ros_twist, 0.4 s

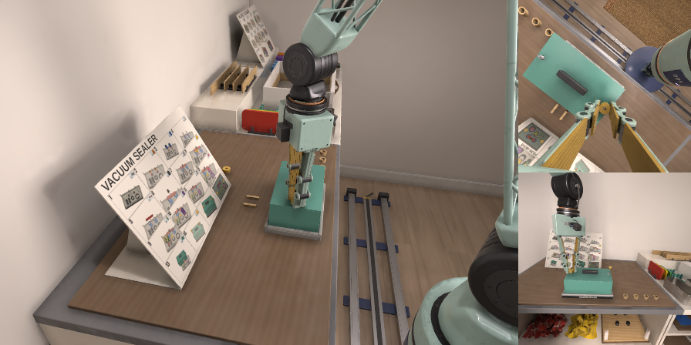R 434 -244 137, 0 0 -100, -53 85 0, 25. Base. Camera 383 480 674, 17 -82 -55, -98 -22 2

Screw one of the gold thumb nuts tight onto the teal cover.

twist: {linear: {x: 0.000, y: 0.000, z: 0.000}, angular: {x: 0.00, y: 0.00, z: -0.14}}
gripper: {position: 0.015}
cmd_vel: {linear: {x: 0.000, y: 0.000}, angular: {z: 0.000}}
